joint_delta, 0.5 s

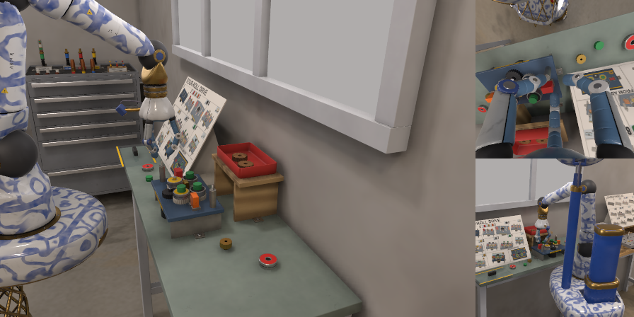R joints 10 4 47 120 -4 58 -31, 344 197 145, 1 -1 -100, 34 94 -1, 31, tips 0 -24 146, 20 12 146, -21 12 147. Torso joints 493. Base. Camera 567 -746 502, -1 93 -37, 100 2 2

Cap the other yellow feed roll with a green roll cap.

R325625545498376433659499t500500500i500500500m500500500 B500500500
